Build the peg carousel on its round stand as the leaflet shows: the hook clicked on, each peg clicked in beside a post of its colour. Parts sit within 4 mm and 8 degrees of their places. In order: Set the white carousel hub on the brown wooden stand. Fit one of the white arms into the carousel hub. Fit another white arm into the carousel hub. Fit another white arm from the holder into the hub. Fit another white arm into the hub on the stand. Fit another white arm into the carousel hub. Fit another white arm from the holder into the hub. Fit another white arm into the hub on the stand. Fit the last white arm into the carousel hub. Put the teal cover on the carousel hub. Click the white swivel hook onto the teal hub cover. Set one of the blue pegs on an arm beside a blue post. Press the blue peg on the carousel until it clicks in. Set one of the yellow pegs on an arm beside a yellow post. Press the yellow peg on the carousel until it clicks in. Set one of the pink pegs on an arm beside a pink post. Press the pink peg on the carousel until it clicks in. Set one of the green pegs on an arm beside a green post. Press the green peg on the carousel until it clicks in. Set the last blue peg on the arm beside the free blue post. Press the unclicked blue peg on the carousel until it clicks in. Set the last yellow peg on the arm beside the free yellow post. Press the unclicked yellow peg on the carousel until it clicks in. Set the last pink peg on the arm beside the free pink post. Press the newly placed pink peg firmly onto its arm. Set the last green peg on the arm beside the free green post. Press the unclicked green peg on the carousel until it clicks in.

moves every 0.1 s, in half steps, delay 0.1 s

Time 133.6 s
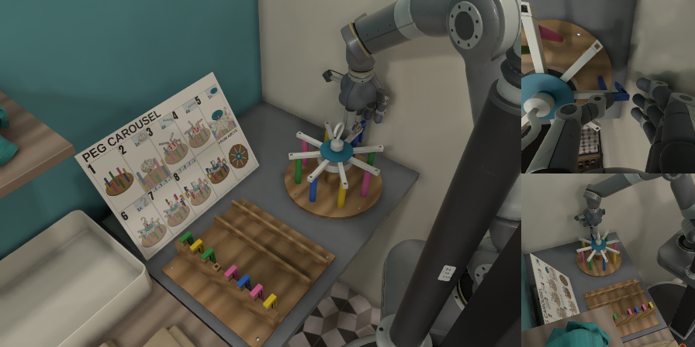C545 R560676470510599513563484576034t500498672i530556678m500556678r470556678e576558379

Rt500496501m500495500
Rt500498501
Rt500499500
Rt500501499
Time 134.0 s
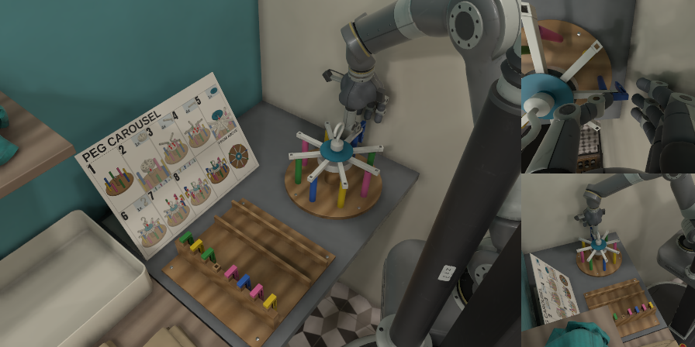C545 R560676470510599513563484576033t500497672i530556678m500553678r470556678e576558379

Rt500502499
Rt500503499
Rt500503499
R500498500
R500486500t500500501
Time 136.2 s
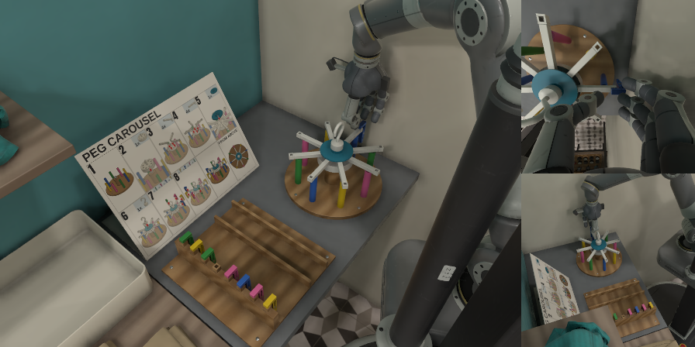C545 R560670471504600505565493576021t500481676i530529678m500525678r470530678e578558380

R500502500496500502500i500494499m500495499r500494499
R502504501t500501500i500499500m500499500r500499500
R502504501499500502500t500504499i500499499m500497499r500499499
R502504501496500502500t500500501i500498500m500499500r500498500
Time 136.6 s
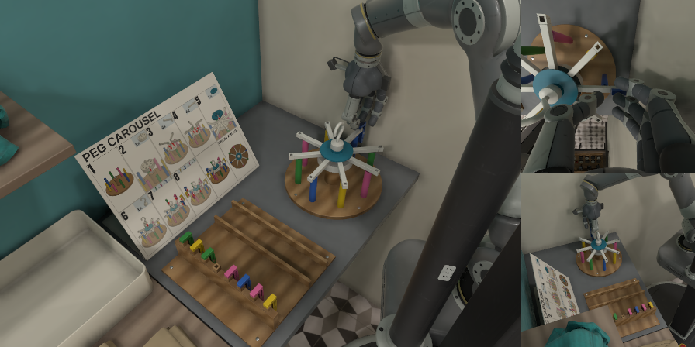C545 R560671471503600503565496576014t500481676i530519678m500518678r470519678e578558382

R502504501496500502500t500503499m500498499r500498499
R499504502t500498500m500500501r500498500
R500504500499500502500
R502504501498500503500
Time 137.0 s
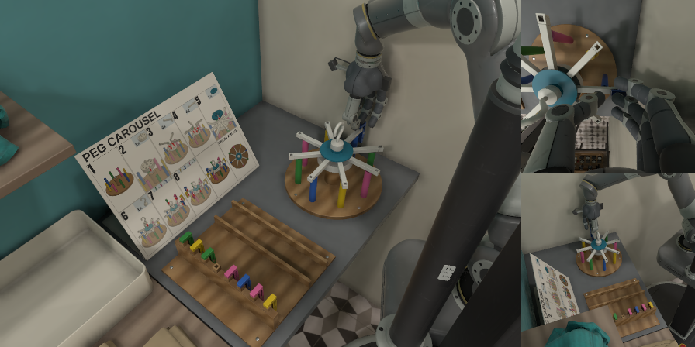C545 R560672471501600501565498576010t500483675i530518678m500517678r470518677e578559383

R501510498
R498514496m500500499
R495516493
R496520495
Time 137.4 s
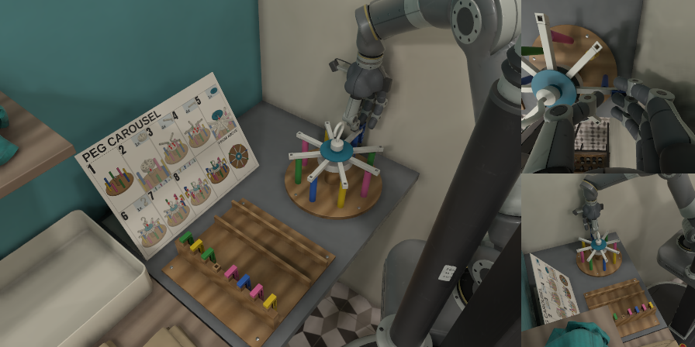C545 R561673471500600501565500576013t500481676i530517678m500517678r470517678e579559384

R496520495m500500501
R496520495m500500502
hold
Rm500500503
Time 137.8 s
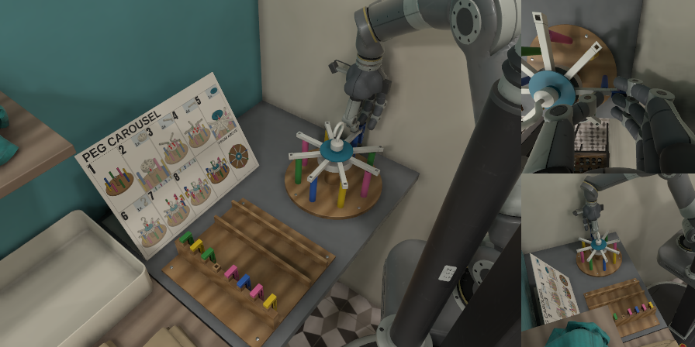C545 R561673471500600502565499576013t500481676i530517678m500517676r470517678e578559384

hold
Rm500500504
Rm500501504
hold
R495516493t500495500i500505500m500507503r500505500
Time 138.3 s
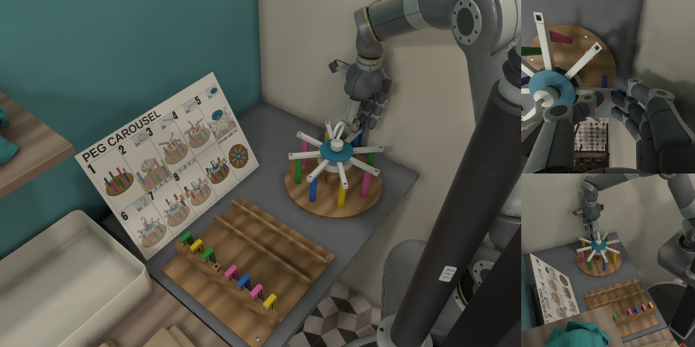C545 R561673471500600502565498576012t500481676i530517678m500516677r470517678e578559384

R495500493t500488500i500512500m500517503r500513500
R496474495m500519502
R500436500497500501500m500518501
R499406497t500496500m500504499
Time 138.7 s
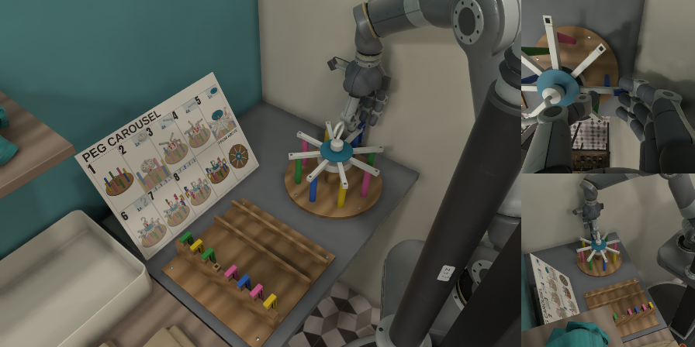C545 R560669470500600501565500576037t500471676i530528678m500532680r470528678e579559383

R479408481500500500500m500496498
R455426462501500498500
R433458445
R419488432
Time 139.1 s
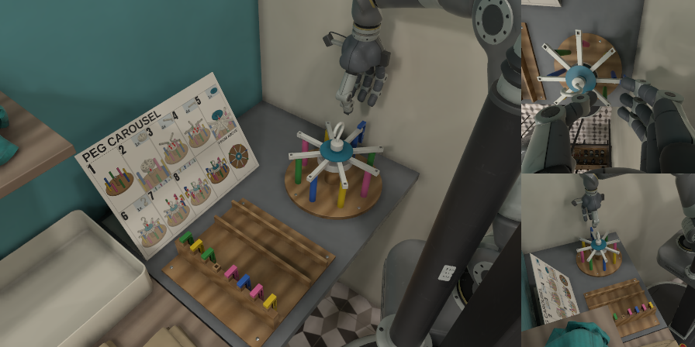C545 R553651465500600502565499576039t500468676i530529678m500531678r470530678e582555374

R413500426501500498500m500499500
R413500426
R413500426501500498500
R415502427
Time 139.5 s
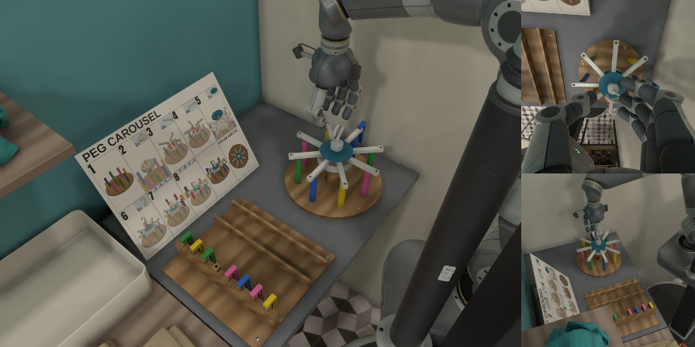C545 R534650449501600502565497576038t500468676i530529678m500530678r470530678e581552366

R413500426
R415500427501500498500
R415500427
R413502426
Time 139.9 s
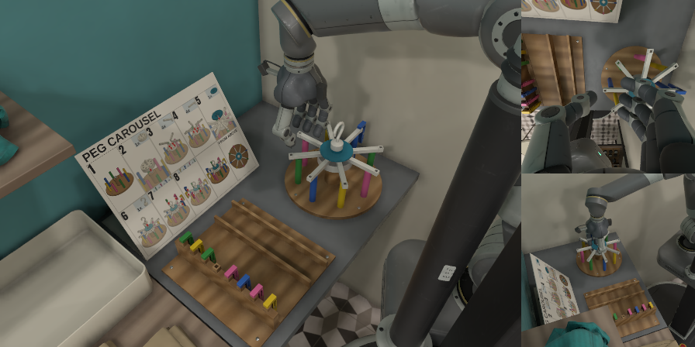C545 R515650433503600504565495576038t500468676i530529678m500530678r470530678e578552362

R415500427500500500500
R414500429503500499500e466506487
R415500427e461510487
R413500426
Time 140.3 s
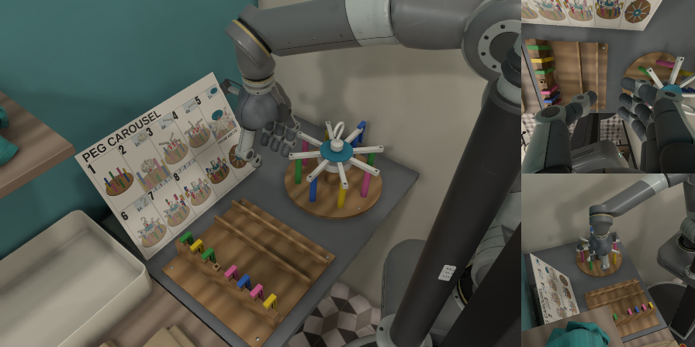C545 R496650417504600505565494576038t500468676i530529678m500530678r470530678e572553359

R417500428500500500500
R415500427
R413500426501498498500
R414502429503498499500
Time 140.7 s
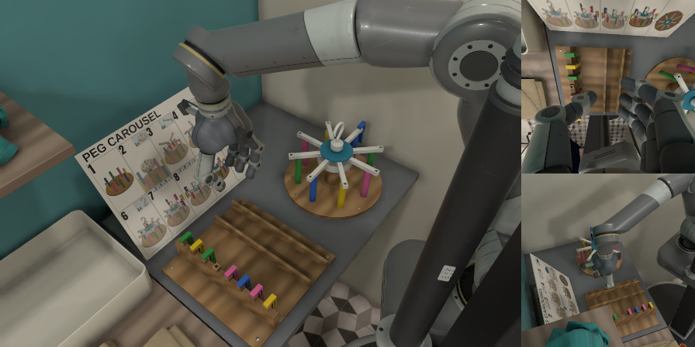C545 R477650400505600505565493576038t500468676i530529678m500530678r470530678e562556358

R416510430
R420522430502500501500
R434550443
R450576459501500498500
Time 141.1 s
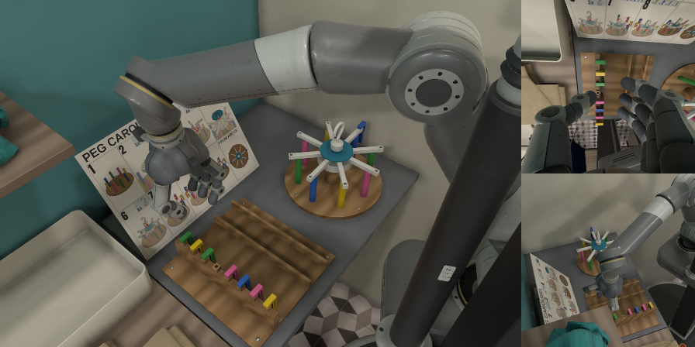C545 R459654385506600507564491576038t500468676i530529678m500530678r470530678e550562356

R474592480
R492596493502500501500
R503578499
R504552500
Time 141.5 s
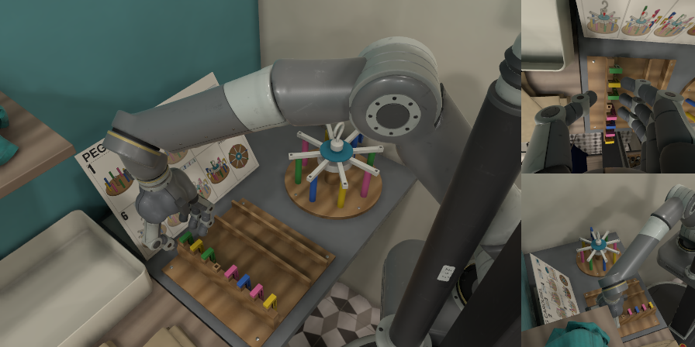C545 R454674381508599508564489576038t500468676i530529678m500530678r470530678e539570355

R502524501
hold
R502500501
hold
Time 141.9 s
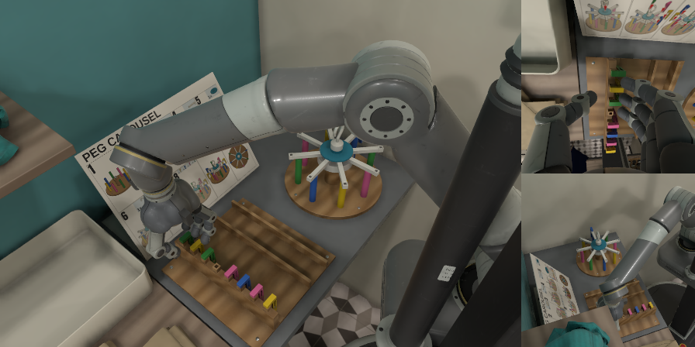C545 R454679381507599508564489576038t500468676i530529678m500530678r470530678e538571356

Rt500508500i500507500m500507500r500507500
Ri500510502m500509502r500510502
Rt500509500i500510501m500509501r500510501
Rt500509500i500509501m500509501r500510501
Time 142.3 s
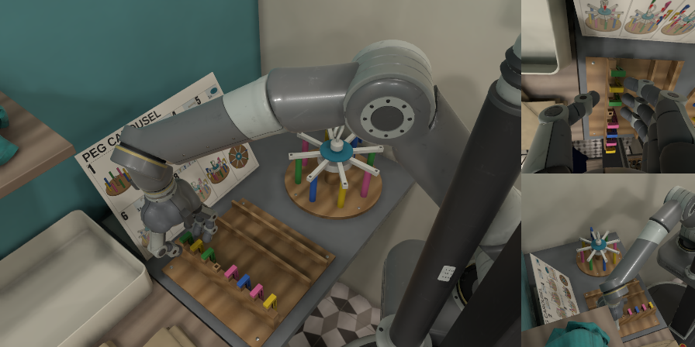C545 R454679381507599508564489576039t500474676i530537679m500536679r470537679e538571356

Rt500510499i500508500m500507500r500508500
Rt500510498i500508500m500507500r500508500
Rt500511498i500507500m500507500r500508500
Rt500510497i500507499m500507499r500507499
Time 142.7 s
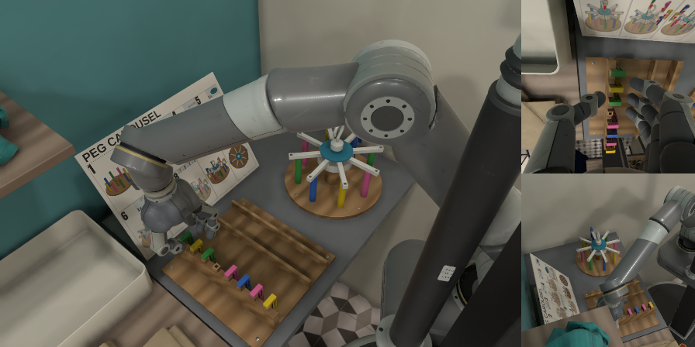C545 R454679381507599508564489576037t500485675i530546679m500545679r470547679e538571356

Rt500507498i500507499m500506499r500507499
Rt500504499i500507499m500506499r500506499
hold
hold
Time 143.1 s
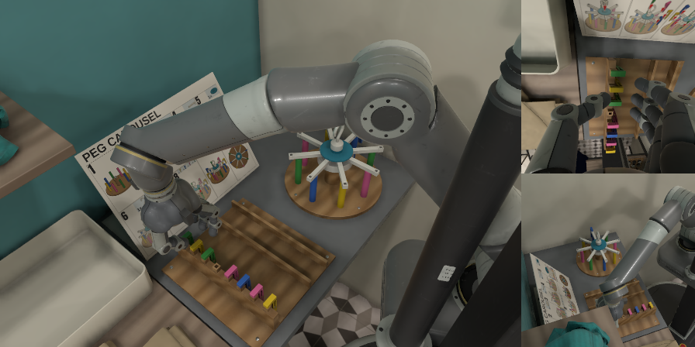C545 R454679381507599508564489576036t500493673i530554678m500552678r470555678e538571356

hold
R500516500i500501500
R500532500
R500536500
R500528500
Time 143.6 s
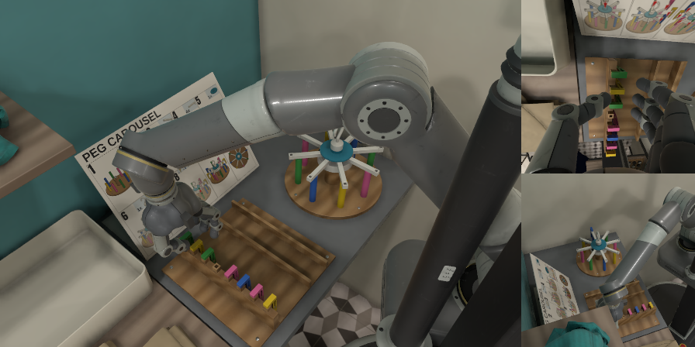C545 R454682381507599508564489576037t500493673i530556678m500554678r470556678e537572356

R500522500
R500520500
hold
hold
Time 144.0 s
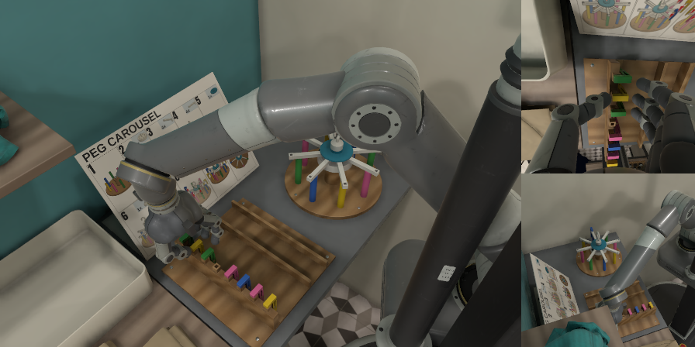C545 R454688381507599508564489576037t500494673i530556678m500554678r470556678e535574357

hold
hold
Rt500508496m500491500
hold
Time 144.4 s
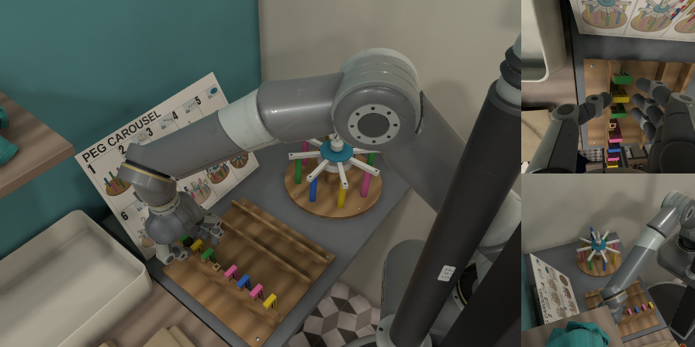C545 R454688381507599508564489576037t500494673i530556678m500554678r470556678e535574357

Rm500491500
Rt500504498m500491500
Rt500504498m500490499
Rt500504497
Rt500505497
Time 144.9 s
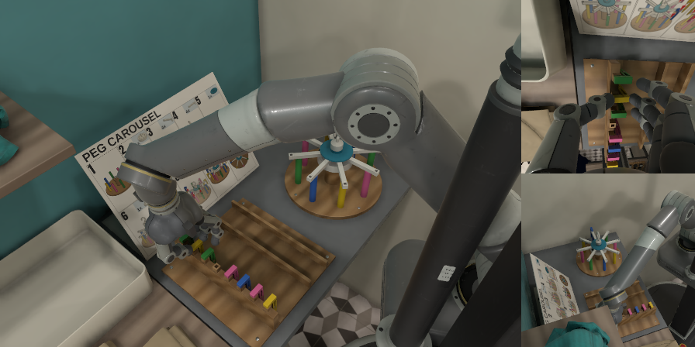C545 R454688381507599508564489576025t500499670i530556678m500547679r470556678e535574357

Rt500506497
hold
hold
R501480498
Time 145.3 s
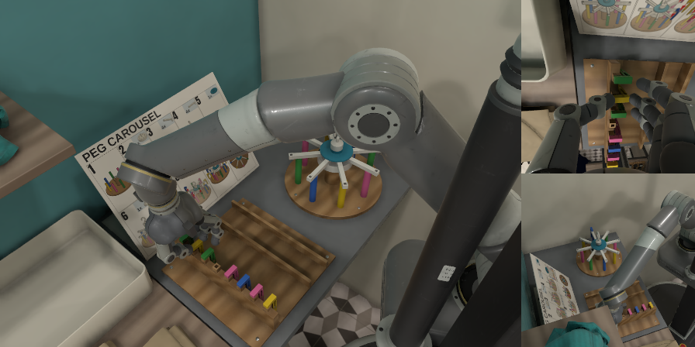C545 R454688381507599508564489576024t500500670i530556678m500547678r470556678e535574357

R500456500
R502428501500498500500
R503410502500494500500
R508398507500488500500
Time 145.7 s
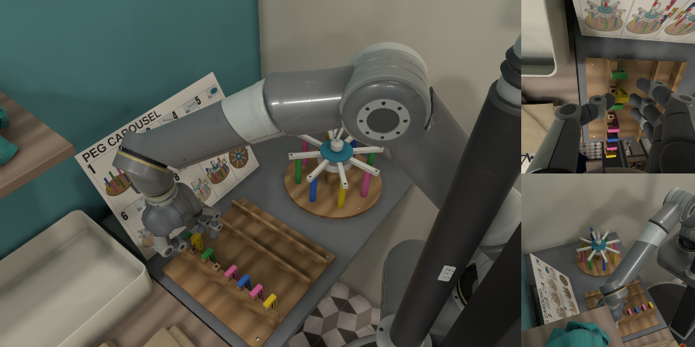C545 R454679381506599508564490576024t500500669i530556678m500548678r470556678e538571356

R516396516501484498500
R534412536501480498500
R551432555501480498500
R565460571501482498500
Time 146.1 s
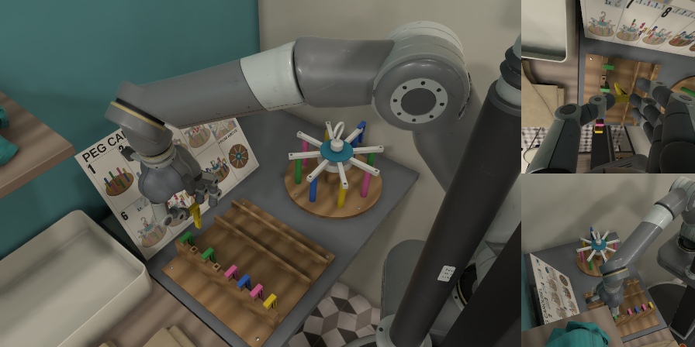C545 R458658385505599510554489583024t500500669i530556678m500548678r470556678e547564356

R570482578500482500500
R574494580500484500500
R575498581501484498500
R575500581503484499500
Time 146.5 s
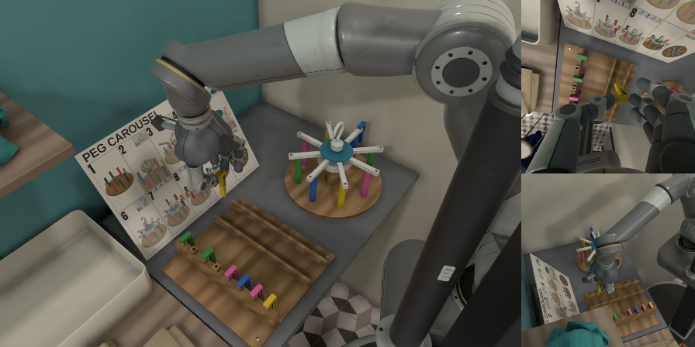C545 R473652402503599511542489590024t500500669i530556678m500548678r470556678e559558359

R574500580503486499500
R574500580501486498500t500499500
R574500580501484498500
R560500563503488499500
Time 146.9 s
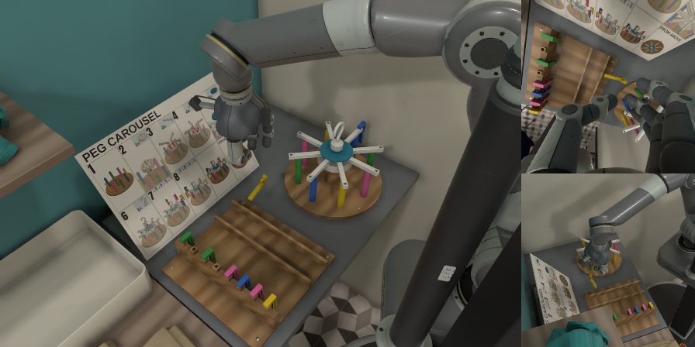C545 R489652420502599512531488594012t500504668i530556678m500539677r470556678e568555361

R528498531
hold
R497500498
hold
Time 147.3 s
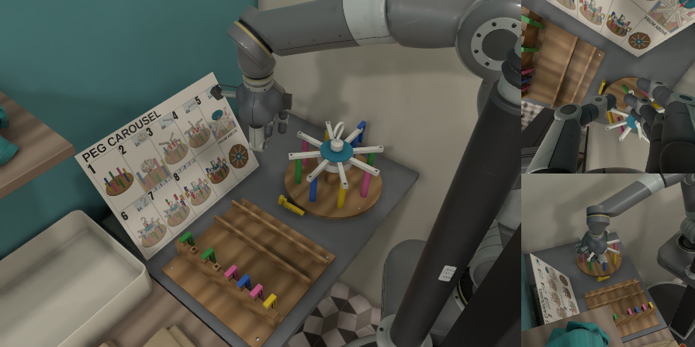C545 R497652428502599513526487596014t500502668i530556678m500539677r470556678e571554362

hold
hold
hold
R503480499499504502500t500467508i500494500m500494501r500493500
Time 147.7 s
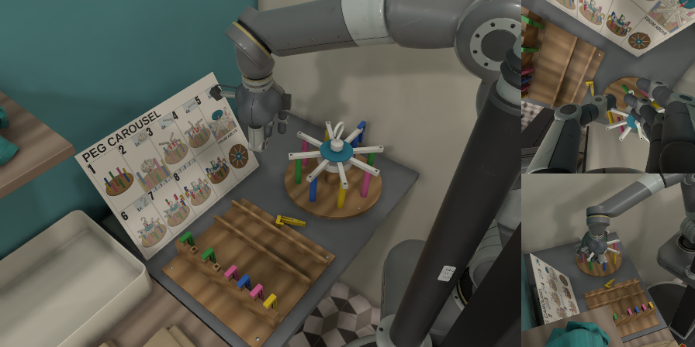C545 R497652428502599514526486596014t500502668i530556678m500539677r470556678e571554362

R510462492498514503500i500488500m500491501r500488500
R539468469496540507500i500488500m500496501r500488500
R565492448493564512500i500488500m500495500r500488500
R569528445492580514500i500488500r500488500
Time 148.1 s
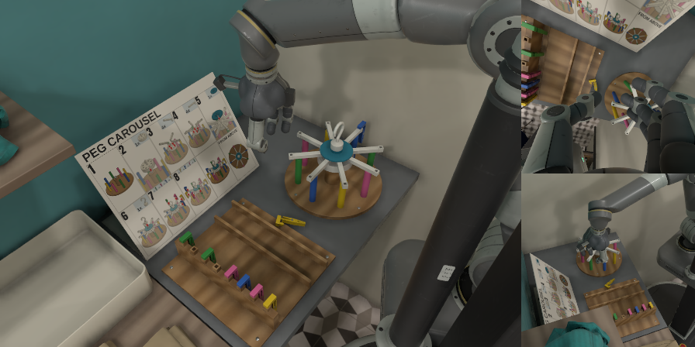C545 R500647425501599512540489591035t500474676i530547678m500532678r470546678e576552359

R556558456489590515500i500488500r500488500
R532588473486590513500t500500499i500500499r500500499
R519604488485588510500t500507498i500499499m500496499r500499499
R508612498486584508500t500499500i500495500m500500499r500495500
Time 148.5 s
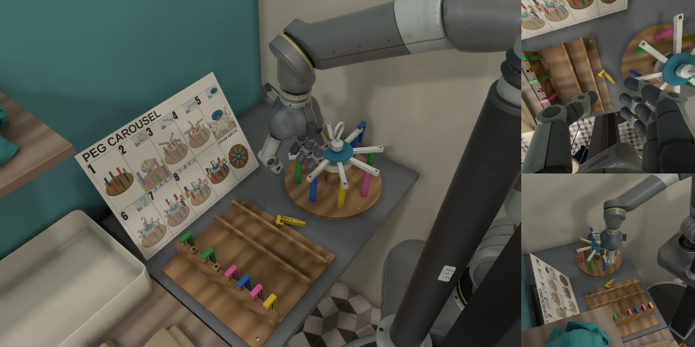C545 R512658415495600505588502548037t500469676i530535678m500530678r470535678e585549354

R502612501487578506500m500501500
R502598501490564506500
R502582501493548505500
R502562501496526502500i500499500
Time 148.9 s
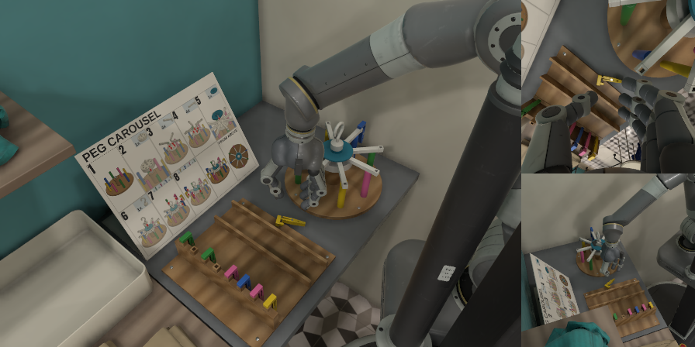C545 R513682415492600499599508491036t500469676i530531678m500529678r470530678e575553361

R500546500
R498524499500502500500
R501508498500500500500
hold
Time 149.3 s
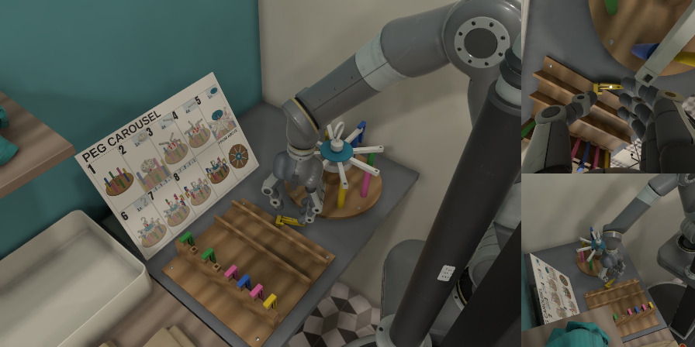C545 R513693415491600498597508478037t500469676i530530678m500529678r470530678e570555366

hold
Rt500491500i500511500m500511500r500511500
Rt500477500i500519502m500516501r500519502
Rt500478500i500519502m500516501r500519502
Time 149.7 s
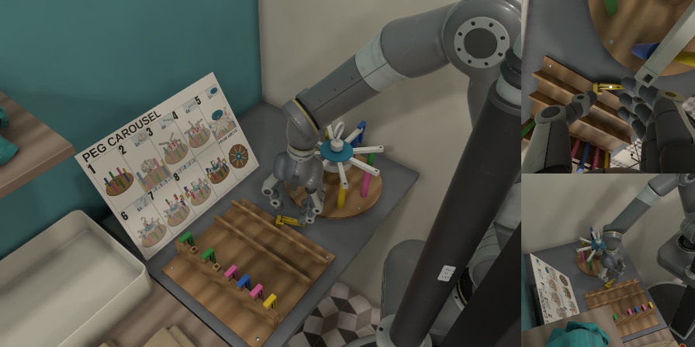C545 R513693415491600498597509479041t500467676i530532678m500532678r470532678e570555366

Ri500520501m500515500r500520501
Ri500520499m500509499r500520499
Ri500520498r500520498
Ri500520497r500520497
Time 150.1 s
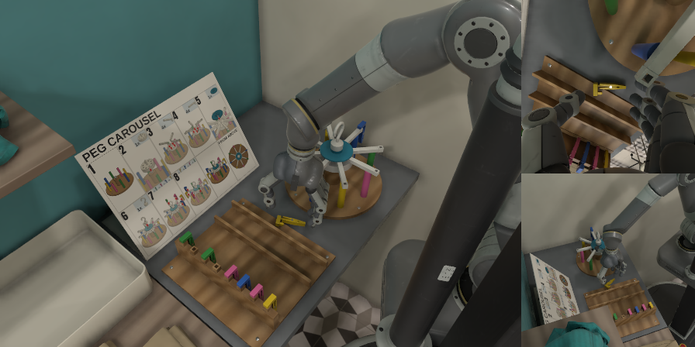C545 R513693415491600498597509479081t500447676i530558680m500551679r470557680e570555366

Ri500520496r500520496
Ri500520495r500520495
Ri500519494r500519494
Ri500518493r500517494
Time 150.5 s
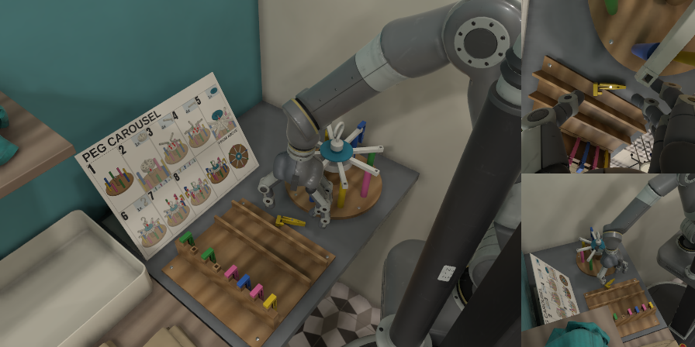C545 R513693415491600498597509479083t500446676i530583676m500552678r470583676e570555366

Ri500514494r500513495
Ri500493505r500493505
Ri500499503r500500502
Rt500501500i500509496r500510496
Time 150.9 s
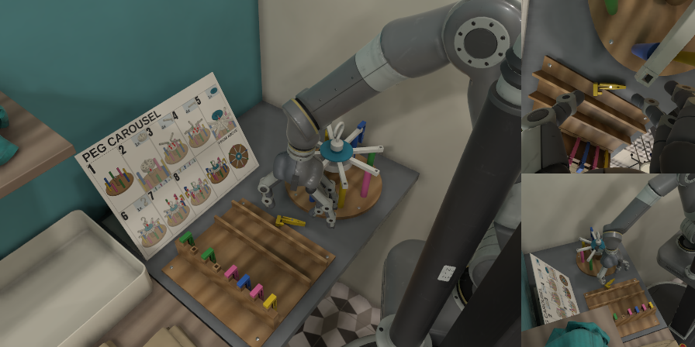C545 R513693415491600498597509479083t500446676i530598671m500552678r470598671e570555366

Ri500515492r500515492
Rt500501500i500514493r500514493
Ri500508496r500509495
Rt500499500i500506497r500507497
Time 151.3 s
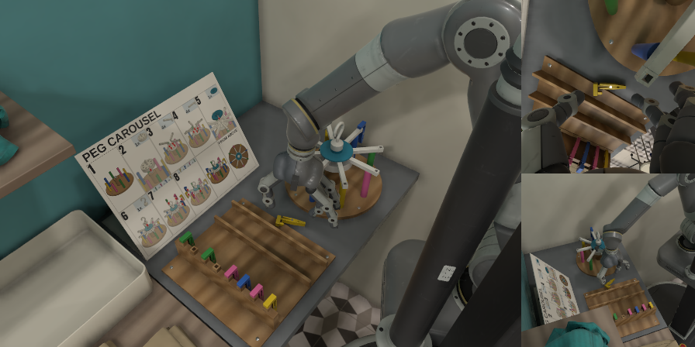C545 R513693415491600498597509479083t500446676i530609667m500552678r470608667e570555366

Ri500506496r500506496
Ri500506496r500506496
Ri500506497r500506496
Ri500504498
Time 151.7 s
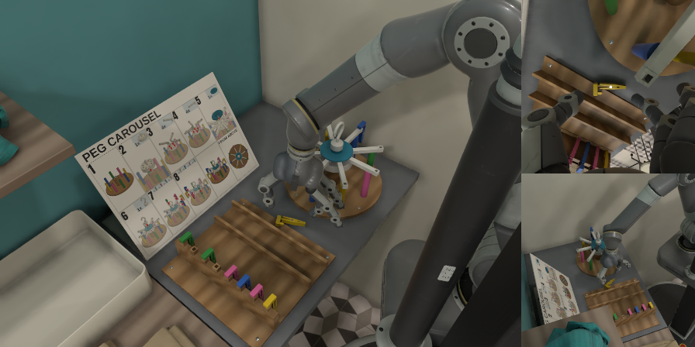C545 R513693415491600498597509479083t500445676i530616662m500552678r470617662e570555366

Ri500505497r500504497
Ri500506495r500504497
Rr500504497
Rr500503497
hold
